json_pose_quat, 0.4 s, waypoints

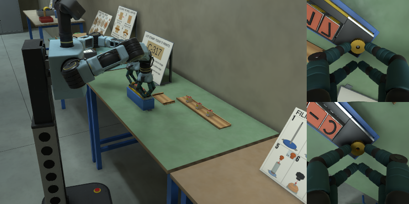R 458 42 100, 0 0 -100, 82 -57 0, 19, tips 18 -18 130, 19 18 131, -19 7 127, -19 -7 127. L 443 257 99, 0 -1 -100, -73 68 0, 20, tips 19 18 131, 19 -18 131, -19 -8 128, -19 8 128. Base. Camera 57 -1567 826, 24 87 -42, 96 -27 0
{"right": {"position": [0.458, 0.042, 0.100], "rotation": [0.001, 0.886, 0.464, -0.001], "gripper": 0.019, "thumb": [0.018, -0.018, 0.130], "index": [0.019, 0.018, 0.131], "middle": [-0.019, 0.007, 0.127], "ring": [-0.019, -0.007, 0.127]}, "left": {"position": [0.443, 0.257, 0.099], "rotation": [0.002, 0.398, -0.917, 0.002], "gripper": 0.020, "thumb": [0.019, 0.018, 0.131], "index": [0.019, -0.018, 0.131], "middle": [-0.019, -0.008, 0.128], "ring": [-0.019, 0.008, 0.128]}, "base": [0.000, 0.000, 0.000]}

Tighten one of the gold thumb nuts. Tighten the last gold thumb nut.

{"right": {"position": [0.449, 0.056, 0.100], "rotation": [0.001, 1.000, 0.003, -0.002], "gripper": 0.005, "thumb": [0.018, -0.010, 0.127], "index": [0.019, 0.004, 0.126], "middle": [-0.019, 0.004, 0.126], "ring": [-0.019, -0.004, 0.126]}, "left": {"position": [0.449, 0.241, 0.100], "rotation": [0.002, -0.059, -0.998, 0.000], "gripper": 0.004, "thumb": [0.019, 0.011, 0.129], "index": [0.020, -0.006, 0.127], "middle": [-0.019, -0.006, 0.128], "ring": [-0.019, 0.006, 0.128]}}
